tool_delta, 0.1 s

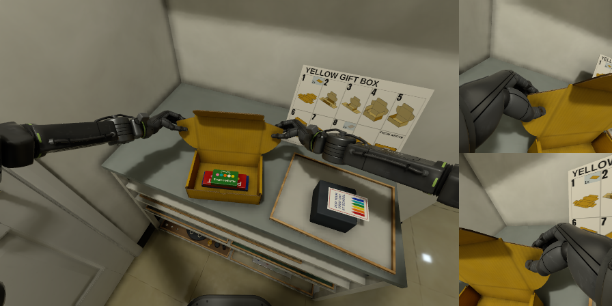R 148 485 474, -84 50 21, 24 0 97, 11, tips 12 27 105, 18 51 105, 3 51 106, -10 51 102, -23 53 92. L -150 486 506, 86 51 3, 4 0 -100, 10, tips 12 -28 105, 18 -50 105, 4 -51 106, -11 -51 102, -23 -53 92. Base. Camera 1420, 0 78 63, 100 0 0

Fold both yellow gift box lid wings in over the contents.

R500500500500500500499t500500500i500500500m500500500r500500500l500500500 L501501499500500500501t500501500i500500500m500500500r500500500l500501500 B500500500
